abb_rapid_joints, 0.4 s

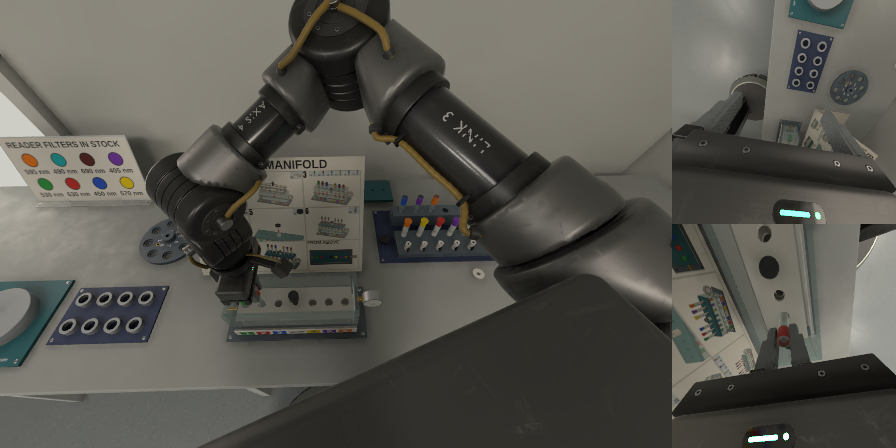R joints 108 -12 -113 107 -60 9 138, 381 50 126, 0 0 -100, -94 34 0, 16. L joints 156 49 -139 112 -83 38 -155, 420 420 380, -1 0 -100, 92 -39 0, 110. Torso joints 777. Base. Head -21 52. Camera 121 -27 626, 57 -22 -79, -36 -93 0
T_ROB_R: MoveAbsJ [107.8,-11.8,-113.0,107.3,-59.9,9.2,137.6], vmax, fine, tool0;
T_ROB_R: g_MoveTo 15.6;
T_ROB_L: MoveAbsJ [155.6,48.8,-138.8,112.2,-83.1,37.9,-155.0], vmax, fine, tool0;
T_ROB_L: g_MoveTo 110.0;
Set_torso [777.2];
Set_base [0.0,0.0,0.0];
Set_head [-21.2,51.9];

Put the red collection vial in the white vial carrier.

T_ROB_R: MoveAbsJ [103.2,-12.9,-116.0,105.4,-59.0,5.0,136.5], vmax, fine, tool0;
T_ROB_R: g_MoveTo 11.5;
T_ROB_L: MoveAbsJ [155.7,48.8,-138.8,112.3,-83.1,37.9,-155.0], vmax, fine, tool0;
Set_base [-0.1,0.0,0.0];
Set_head [-21.1,51.9];
